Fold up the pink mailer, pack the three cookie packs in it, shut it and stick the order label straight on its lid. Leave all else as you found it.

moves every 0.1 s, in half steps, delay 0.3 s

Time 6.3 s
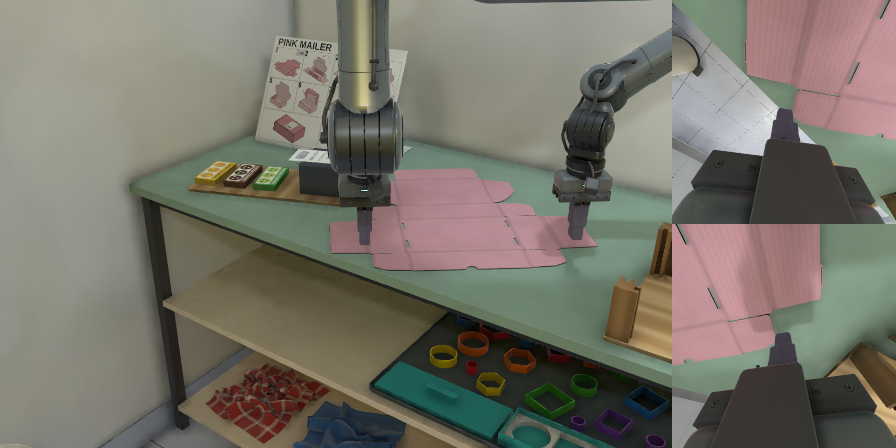C526 R614659560500600500600500502000e675545555 L511659558500600500600500501000e508575472

R497528500 L504528501
R493550500 L507552500
R494546498 L504548501
R498532499 L503530500
R502520501 L502520501
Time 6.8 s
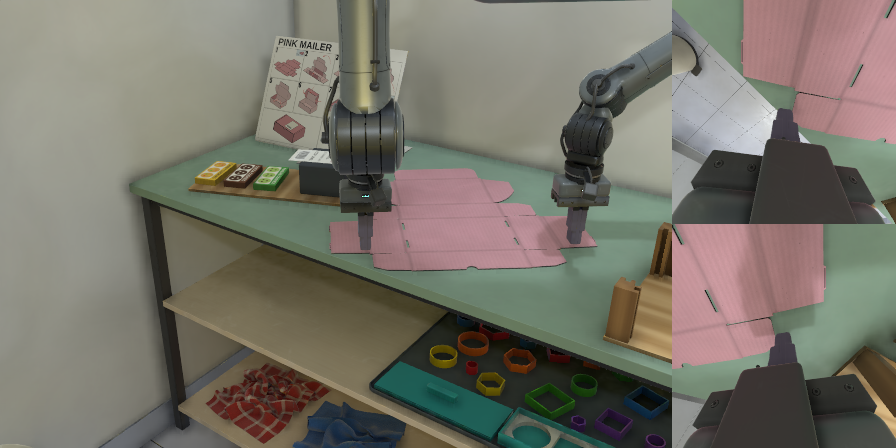C526 R613663560500600500600500502000e674546555 L512663558500600500600500502000e508576473

R500514500 L500514500
L499508502
hold
R500504500
hold
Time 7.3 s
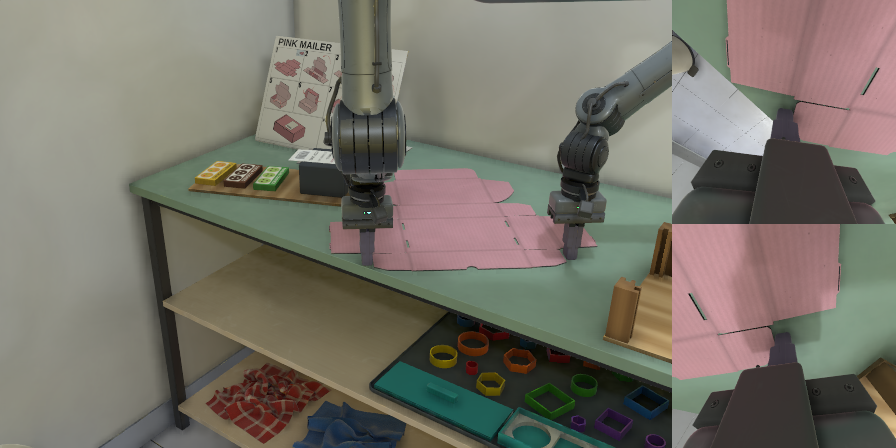C526 R613670560500600500600500502000e670551553 L512670558500600500600500502000e509577476

hold
R500502500 L500502500
R498502499 L502502501
R496500499 L506502502
R490500500 L510502503
R493500500 L516502502
L519500501
L517496500
L516490502
L512486501
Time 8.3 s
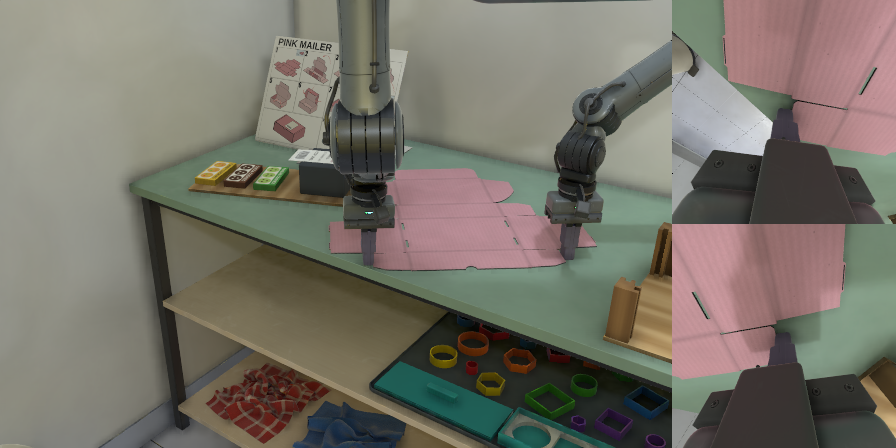C526 R611670560501600500600499502000e670551553 L513670558499600500600501503000e509577476

L512482501
L514478500
L516476499
L520476499
L523474499
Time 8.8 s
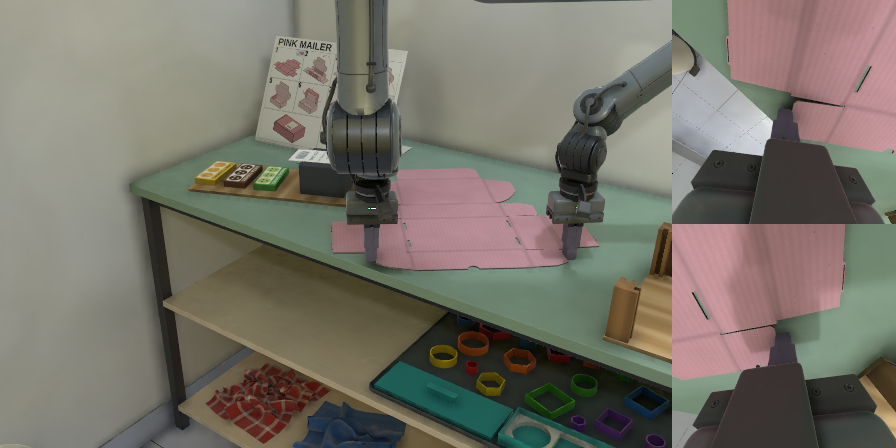C526 R612670560501600500600499502000e670551553 L514667558499600500600501503000e508576475

L529474501
L533476499
L537478499
L542482500
L556492501
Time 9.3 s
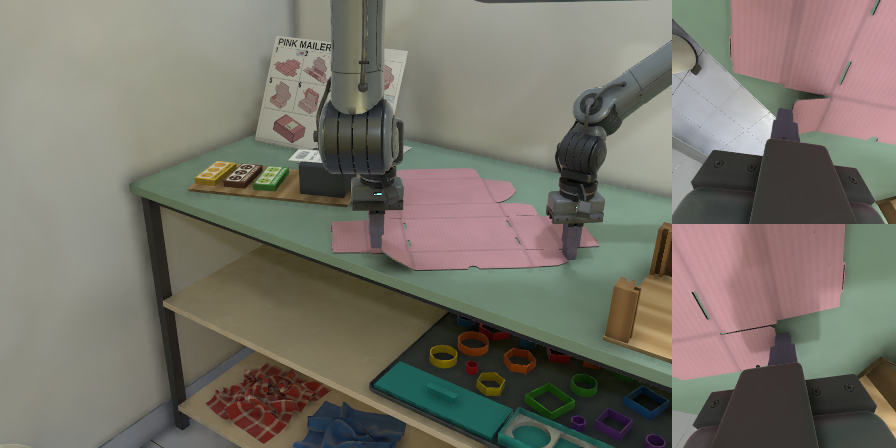C526 R612670560502600500600498502000e670551553 L517660558499600500600501503000e505576474

L566502500
L562504502
L559510503
L555522502
L549532500
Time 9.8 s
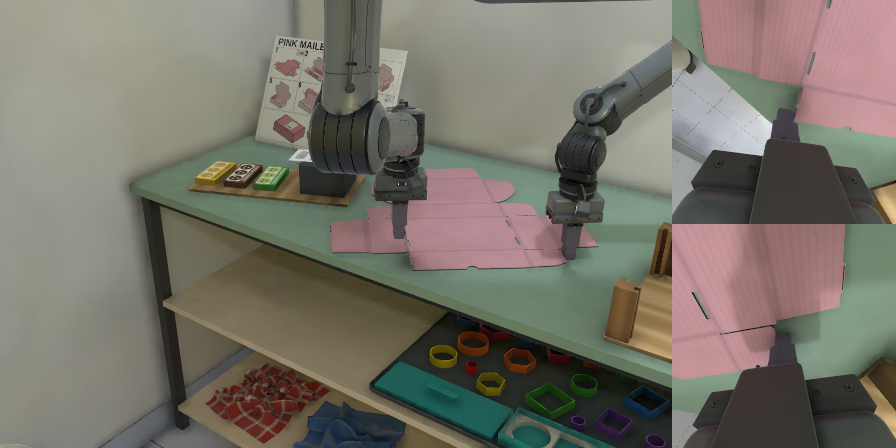C526 R612670560501600500600499502000e669551553 L529656558500600500600501502000e503577476

L539544501
L527550500
L513544499
R497502500 L503532500
R490502500 L500524500
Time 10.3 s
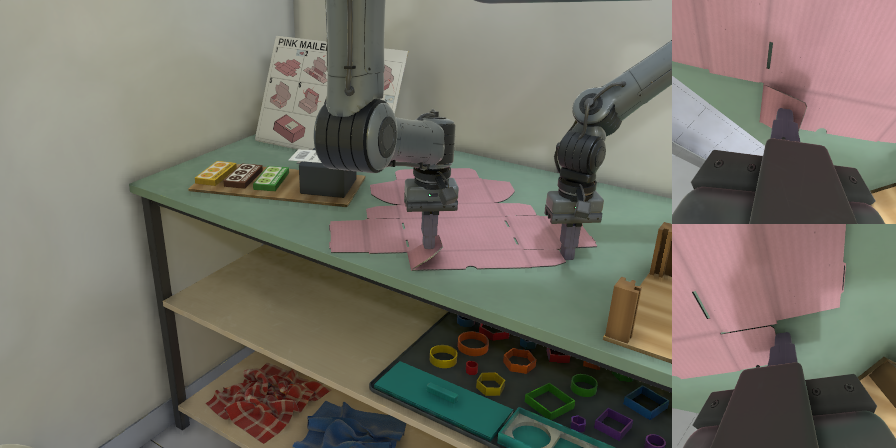C526 R611670560500600500600500502000e669551553 L543663559500600500600500502000e506578483

R483500500e489502509
R481496499
R481490499
R483484500
R481480499
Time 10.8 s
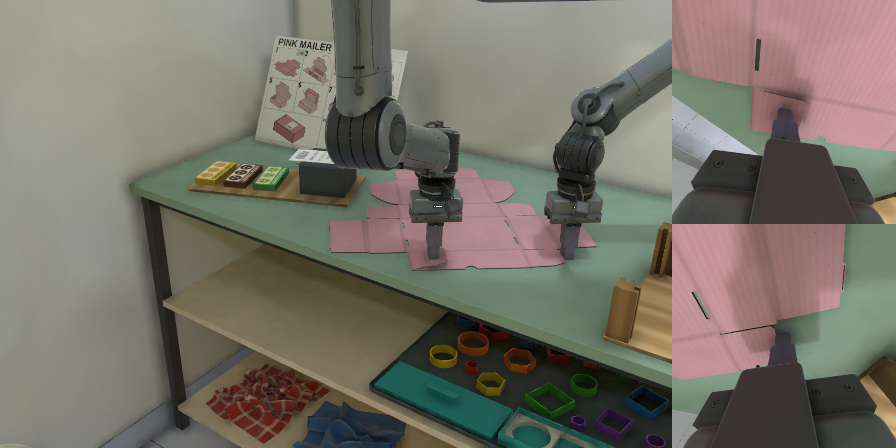C526 R611670560502600500600498502000e668551554 L545668559500600499600500502000e509578484

R478476499
R478474499
R474474499
R471474499
R464472499
